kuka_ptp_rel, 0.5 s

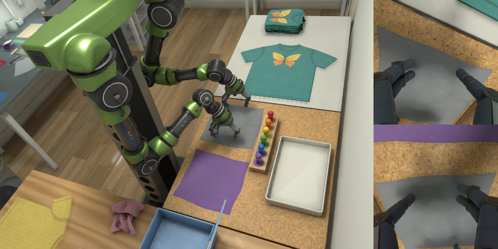R joints -62 -7 117 -34 -88 -124, 303 67 38, -1 0 -100, -100 -1 1, 74, tips 0 -46 145, 12 45 147, -12 45 147. L joints 6 -36 137 -7 -62 -169, 300 258 38, -1 0 -100, 96 28 -1, 74, tips 0 46 145, 12 -45 147, -12 -45 147. Torso joints 579. Camera 664 -714 1096, -39 56 -73, 91 37 -20

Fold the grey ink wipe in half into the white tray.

R: PTP_REL {A1 -0.02, A2 -0.77, A3 -2.14, A4 0.09, A5 2.67, A6 1.26}
R: GRIP(74.1)
L: PTP_REL {A1 1.15, A2 -0.09, A3 -2.69, A4 0.75, A5 2.71, A6 -0.26}
L: GRIP(74.2)
